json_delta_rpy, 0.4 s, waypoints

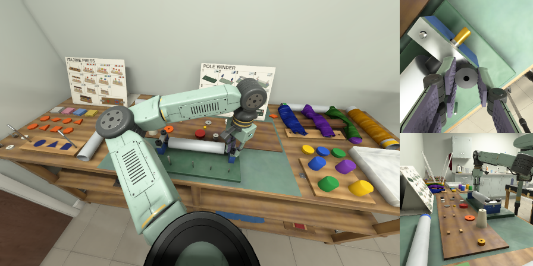R 573 -124 103, 0 0 -100, -79 -61 0, 24. Base. Head 2 45. Camera 237 2 531, 71 2 -71, 3 -100 0

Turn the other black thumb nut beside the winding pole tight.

{"arm": {"position": {"x": 0.0, "y": 0.0, "z": 1.0}, "rotation": {"roll": 0.0, "pitch": 0.0, "yaw": -0.9}, "grip": 0.30}, "base": {"forward": 0.0, "left": 0.1, "turn_left": 0.0}}
